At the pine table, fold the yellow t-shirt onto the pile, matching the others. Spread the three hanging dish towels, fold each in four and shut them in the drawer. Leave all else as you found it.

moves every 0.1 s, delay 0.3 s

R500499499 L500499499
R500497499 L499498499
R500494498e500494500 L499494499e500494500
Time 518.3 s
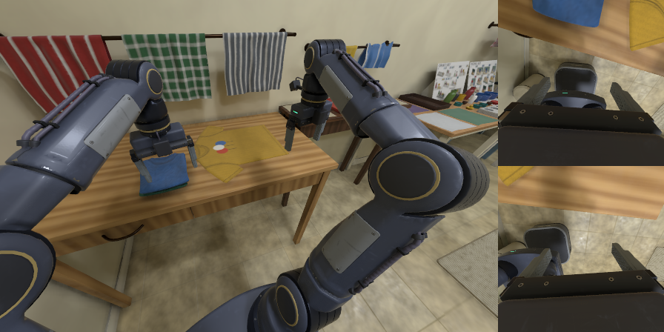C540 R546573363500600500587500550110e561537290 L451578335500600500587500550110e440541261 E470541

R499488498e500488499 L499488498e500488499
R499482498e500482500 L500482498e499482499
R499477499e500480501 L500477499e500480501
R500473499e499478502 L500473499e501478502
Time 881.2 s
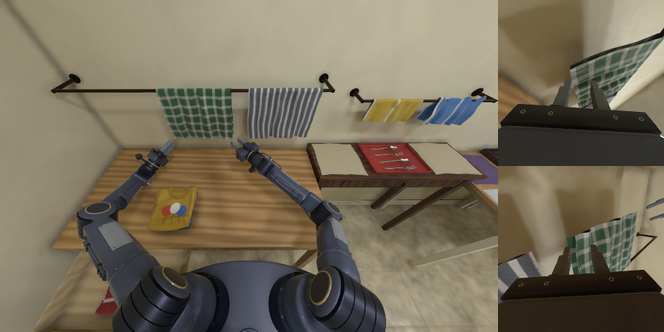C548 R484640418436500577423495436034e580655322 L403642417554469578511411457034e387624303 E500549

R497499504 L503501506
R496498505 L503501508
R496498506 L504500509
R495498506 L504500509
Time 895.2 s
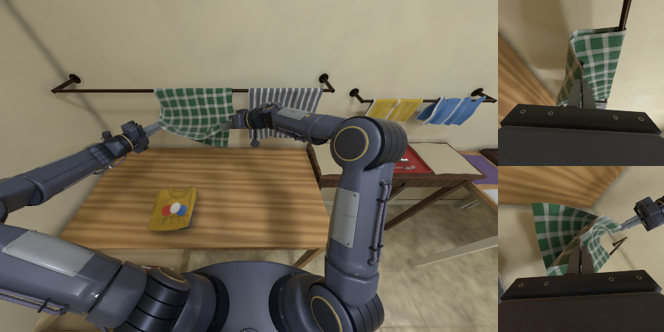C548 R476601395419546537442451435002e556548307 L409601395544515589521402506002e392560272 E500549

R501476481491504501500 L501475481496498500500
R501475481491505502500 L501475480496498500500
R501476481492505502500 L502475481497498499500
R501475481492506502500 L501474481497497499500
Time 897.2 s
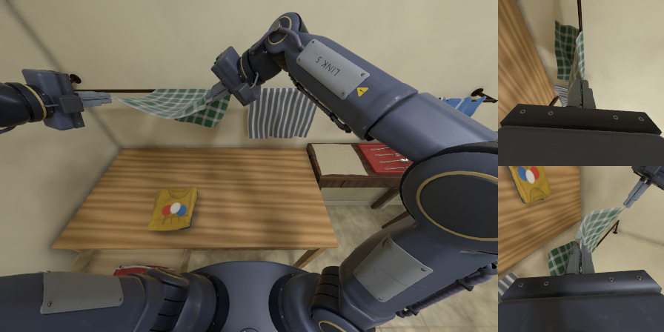C548 R476551357423557530440420495002e558531272 L409551357528537588515407534002e444530247 E500549

R502476478497508503500e502497480 L502475478499499500500
R501475478497508503500e499498480 L501476478
R500477479497508504500e499499481 L500477479499499500500
R500477479497508504500e499499481 L500476479
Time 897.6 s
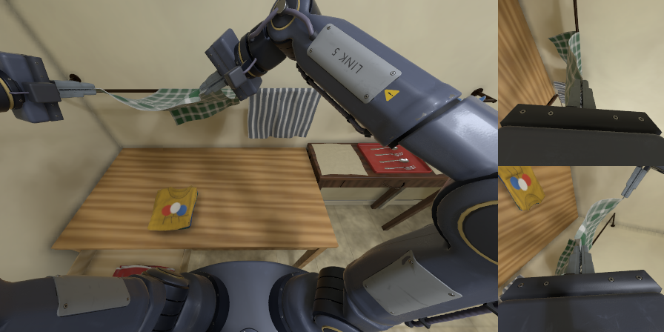C548 R477543350424554535444417506002e561530265 L409542350527538588514408536002e450530245 E500549

R500477479497508503500e498499482 L501477480499499499500
R501477479496509503500e496499482 L501477479
R501477479496508504500e494500482 L501477479499499500500
R500478479497508504500e492500481 L501478479499499500500
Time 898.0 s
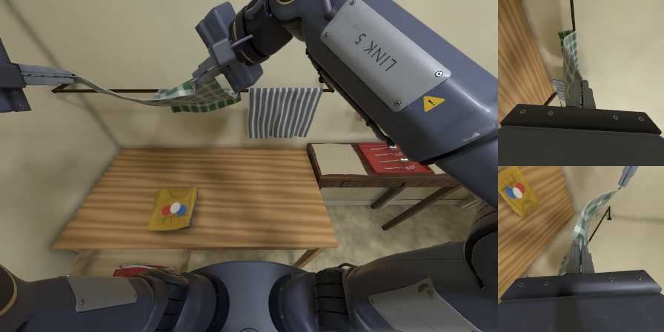C548 R477533342426552542449415516002e561530257 L409532342526540588514408537002e454530244 E500549

R500478479497508503500e489500480 L500478480
R500478479497508503500e485501480 L500478479499499500500
R500477479497508503500e482502480 L500477479
R500479480497508503500e481503481 L501479481499499500500
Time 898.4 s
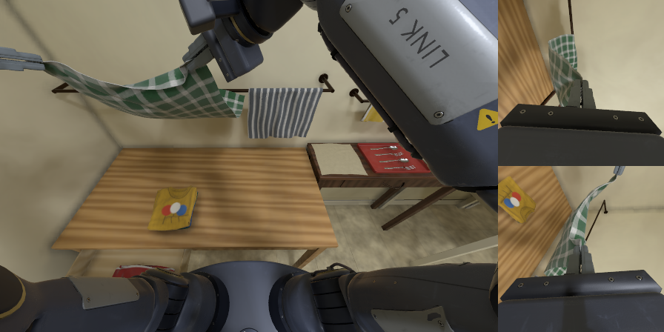C548 R477523334428551547456414526002e559529249 L409523334525541588512409539002e456530244 E500549

R501482483497507503500e483503484 L501482484
R501487487498505502500e486503489 L501487487
R501490491499503502500e489502492 L501490491500500499500
R501495495 L501494495
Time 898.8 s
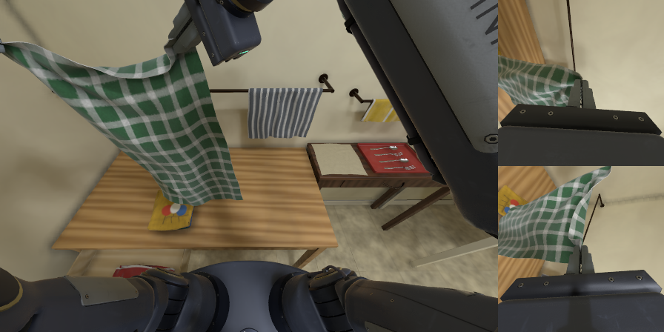C548 R476516326432550553462414534002e552530241 L409515326524542588512409540002e455530244 E500549

hold
hold
hold
hold
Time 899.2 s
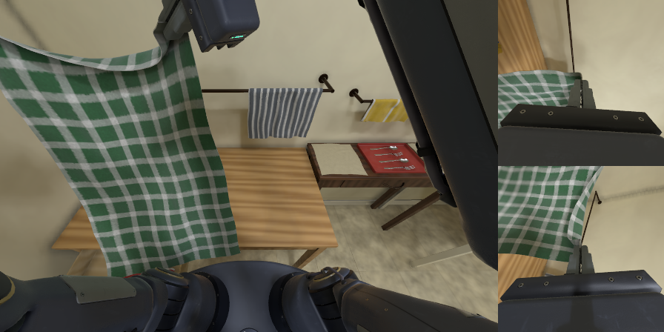C548 R477511322434549556468413538002e548531238 L409510322524542588511409541002e454530244 E500549

hold
L501500501
hold
hold
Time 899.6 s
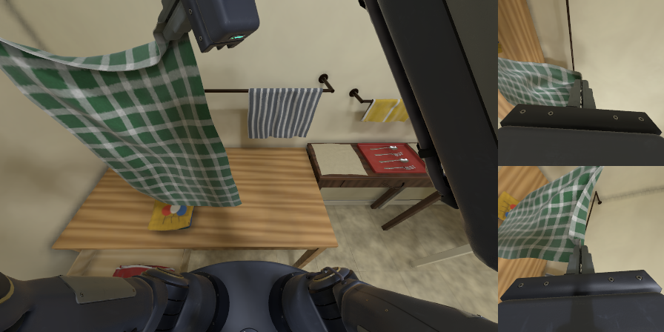C548 R477511321433550556467413538002e548531238 L409510321524542588511409541002e454530244 E500549

hold
hold
hold
hold
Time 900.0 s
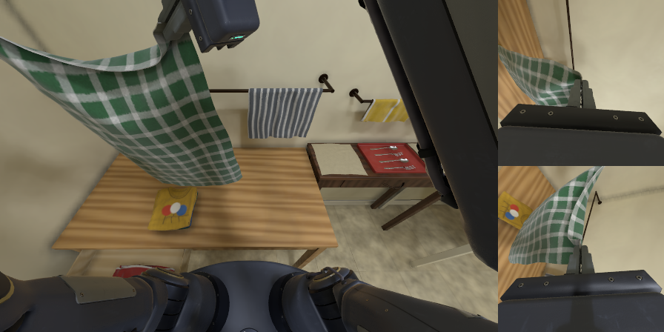C548 R477511322433550556467413538002e548531238 L409511322524542588511409541002e454530244 E500549

hold
hold
hold
hold
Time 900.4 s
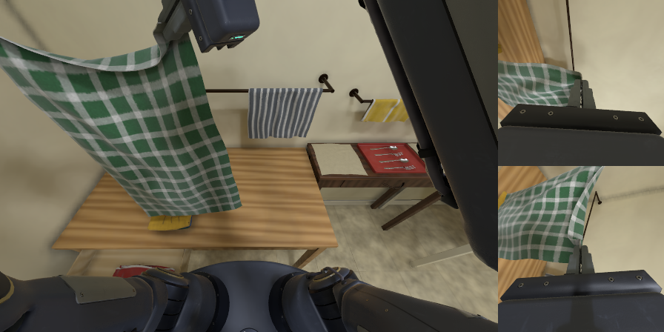C548 R477511321433550556467413538002e548531238 L409511322524542588511409541002e454530244 E500549

hold
hold
hold
hold
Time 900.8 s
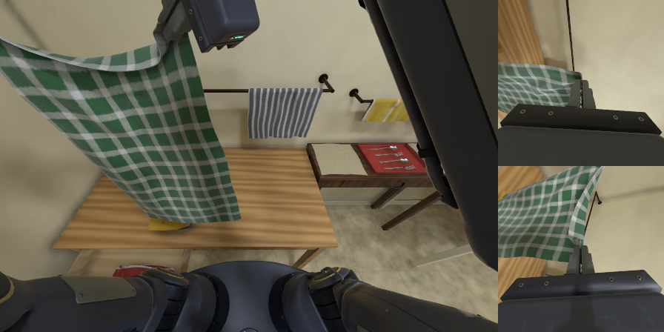C548 R477511321433550556467413538002e548531238 L409511322524542588511409541002e454530244 E500549

hold
hold
hold
hold
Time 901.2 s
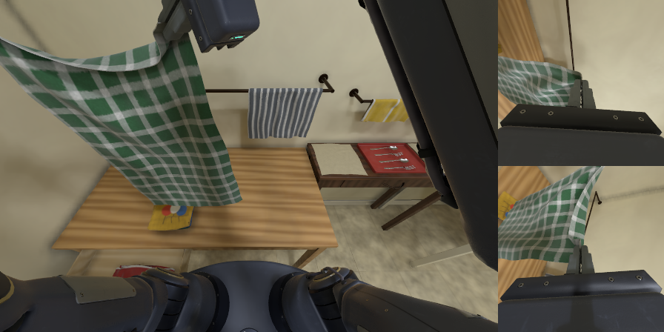C548 R477511321433550556467413538002e548531238 L409511322524542588511409541002e454530244 E500549

hold
hold
hold
hold
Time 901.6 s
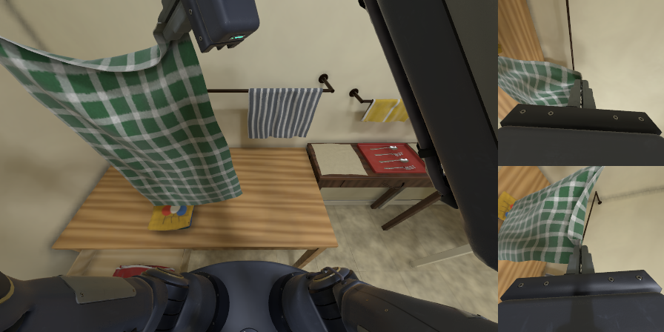C548 R477511321433550556467413538002e548531238 L409511322524542588511409541002e454530244 E500549

hold
hold
hold
hold
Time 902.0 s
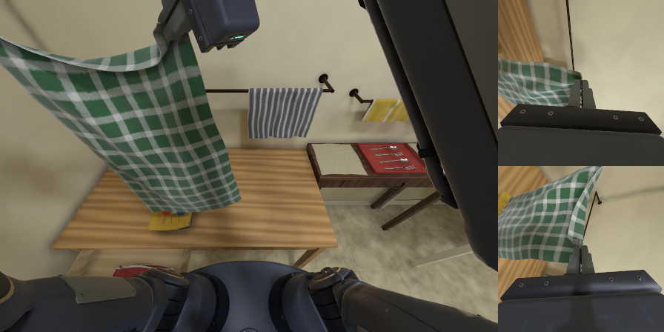C548 R477511321433550556467413538002e548531238 L409511322524542588511409541002e454530244 E500549

hold
hold
hold
hold
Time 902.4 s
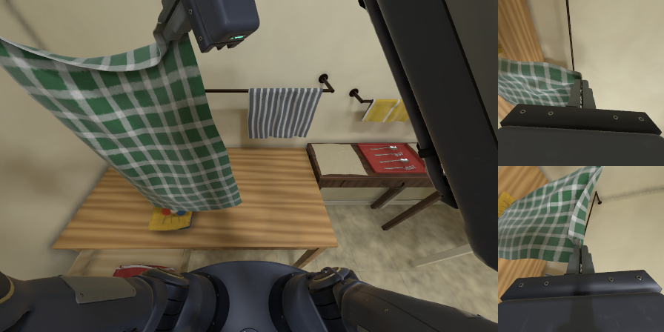C548 R477511321433550556467413538002e548531238 L409511322524542588511409541002e454530244 E500549

hold
hold
hold
hold
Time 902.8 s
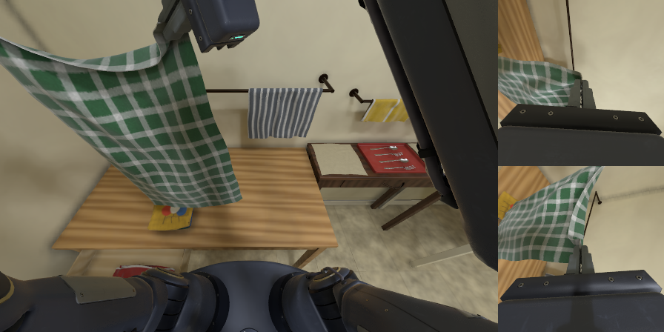C548 R477511321433550556467413538002e548531238 L409511322524542588511409541002e454530244 E500549

hold
hold
hold
hold
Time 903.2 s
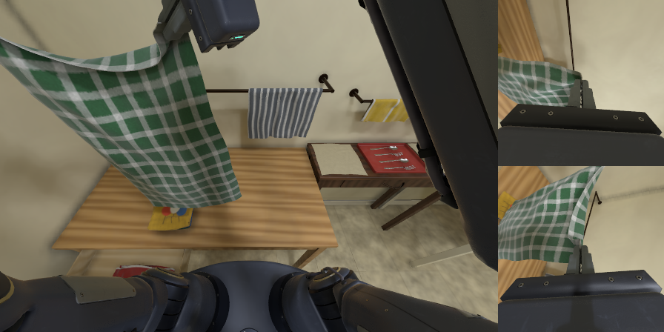C548 R477511321433550556467413538002e548531238 L409511322524542588511409541002e454530244 E500549

hold
hold
hold
hold
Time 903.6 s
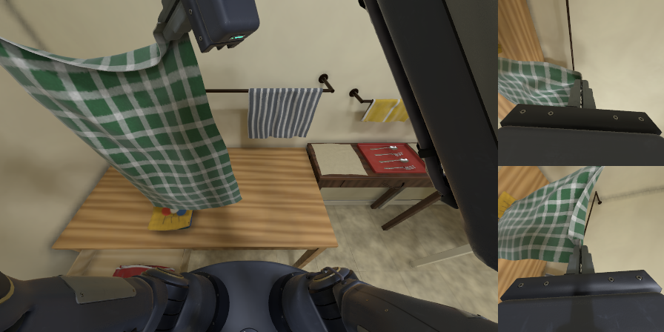C548 R477511321433550556467413538002e548531238 L409511322524542588511409541002e454530244 E500549

hold
hold
hold
hold
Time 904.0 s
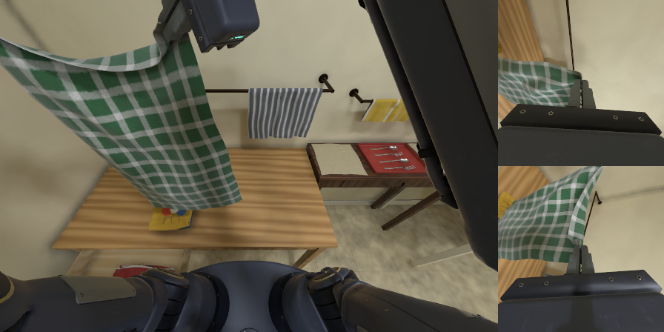C548 R477511321433550556467413538002e548531238 L409511322524542588511409541002e454530244 E500549

hold
hold
R501500505500499502500 L500500505
R501502512501498504500e500500503 L498500511
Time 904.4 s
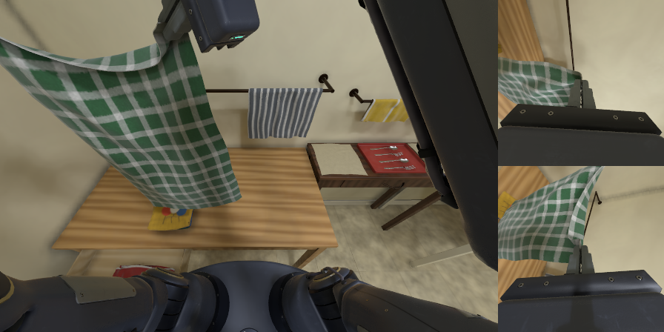C548 R477511321433550556467413538002e548531238 L409511322524542588511409541002e454530244 E500549

R502504520502497506500e501500503 L497501518
R503506524503496507500e501499505 L496502523
R504507527503495509500e504498508 L497502527
R504507528503495509500e510497513 L498503528
R504508530503495510500e515497517 L499504528
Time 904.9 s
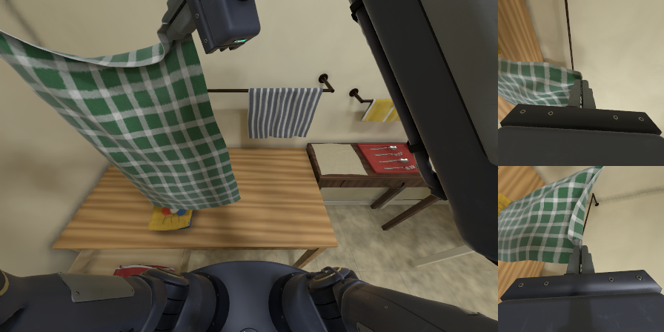C548 R476511326430546555470412536002e548531239 L408511326524542587511409541002e452530245 E500549

R505509529503495510500e516497519 L499505528
R506509528504495510500e514498519 L500505529
R505509526504496510500e513499518 L500505528
R505510526504500510500e513500516 L501507527
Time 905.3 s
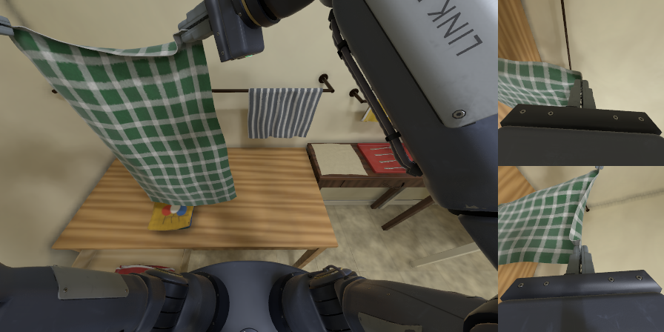C548 R477515338421535551479407531002e552530244 L407512338524542587511409541002e446530248 E500549

R506511526504503510500 L503508527501500500500
R507512526504504511500 L506509528
R507512526504505511500 L507510527
R507512524504505511500 L508511527501501500500
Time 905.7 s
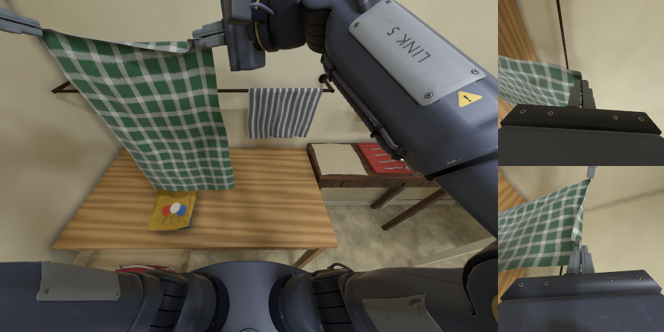C548 R479519349415520548491404525002e557529251 L406515350524542587511409541002e439531250 E500549

R508512523504505510500 L508512527
R510512520504506509500 L508511526
R510511518504508507500 L509509525501501500500
R510510516503510505500 L510507523501502500500
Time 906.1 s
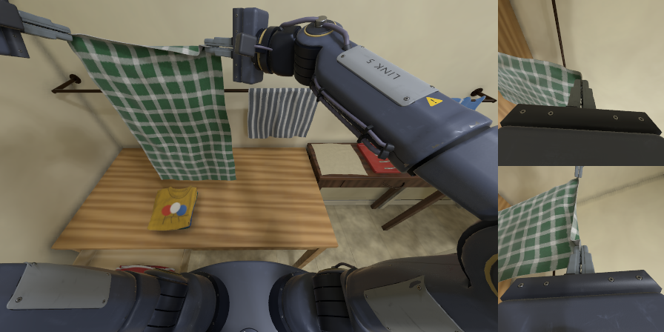C548 R481524360416505554507402520002e559529256 L408520362525541588511409540002e431532252 E500549

R511509515502511502500 L512506523501502500500
R513509514502512501500 L513506523501502500500
R514508513502513501500 L514507523501502500500
R515509511502513501500 L515507522501502500500
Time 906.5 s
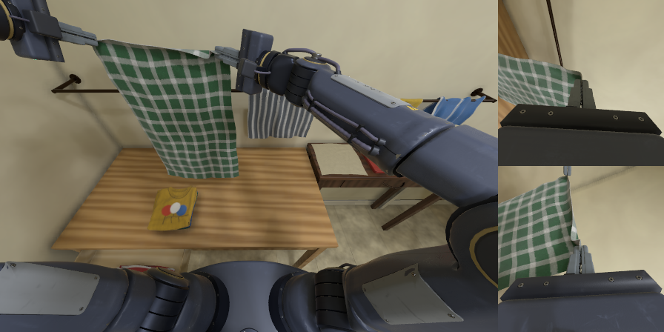C548 R485529369423493563519403514002e560530259 L412524373526541587512409539002e418537256 E500549

R515508508502513500500 L516506520501503500500
R516507504501512499500 L517505518501503499500e490509519
R515506501500512497500 L517505516501503499500e492508517
R515505499498511495500 L518506514501503500500e495507515
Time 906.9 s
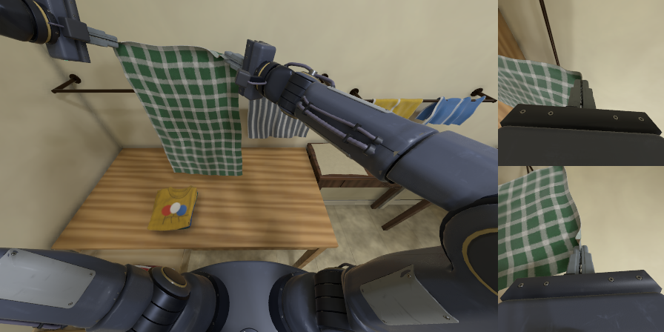C548 R490533375435491575522403508002e558529258 L417527383529540587513408538002e411541264 E500549

R516506497497510494500 L519506514501503500500
R518506496496510493500 L520505513502503500500
R517505496496510493500 L520505512502504499500
R517504495496510493500 L521505510501504499500
